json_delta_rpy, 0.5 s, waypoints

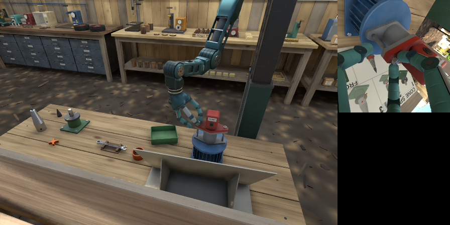R 145 423 203, -69 11 -71, -70 12 70, 35, tips 0 -47 153, 14 8 154, -12 7 152. Base. Camera 50 1076 692, 27 -78 -56, -95 -32 -1

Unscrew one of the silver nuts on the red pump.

{"arm": {"position": {"x": -1.4, "y": 6.0, "z": -0.1}, "rotation": {"roll": 0.3, "pitch": -0.3, "yaw": 43.6}, "grip": 0.13, "thumb": {"thumb_x": 0.0, "thumb_y": 0.1, "thumb_z": 0.0}, "index": {"index_x": -12.1, "index_y": -6.9, "index_z": -7.7}, "middle": {"middle_x": 4.7, "middle_y": -2.8, "middle_z": -2.8}}, "base": {"forward": 0.2, "left": 0.0, "turn_left": 0.0}}
